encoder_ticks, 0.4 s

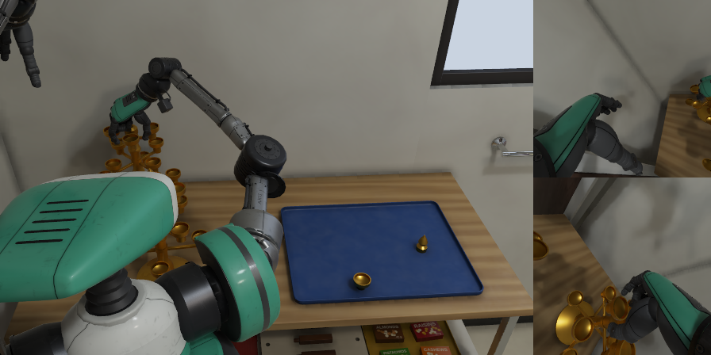R joints 111 43 -74 63 108 -81 -56, 649 -232 278, 23 -7 -97, 27 96 0, 36, tips 15 11 124, 15 82 125, 6 44 74, -10 40 64, -22 39 59. L joints 157 -3 -81 40 83 -113 54, 478 -4 586, 11 3 -99, -95 -28 -12, 96, tips 15 12 123, 21 -106 124, 4 -106 125, -13 -107 122, -28 -104 102. Torso joints 186. Base. Camera -484 89 967, 68 -44 -58, -54 -84 1
3312,2536,1201,2762,3281,1131,1406,36,15,11,124,15,82,125,6,44,74,-10,40,64,-22,39,59,3829,2012,1126,2505,2995,765,2661,96,15,12,123,21,-106,124,4,-106,125,-13,-107,122,-28,-104,102,186,0,0,2048

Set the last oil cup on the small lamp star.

3330,2530,1209,2749,3281,1108,1410,36,15,12,124,15,82,125,6,44,74,-10,40,66,-22,39,59,3829,2013,1126,2507,2996,765,2662,96,15,12,123,21,-106,124,4,-106,125,-13,-107,122,-28,-104,102,186,0,0,2048
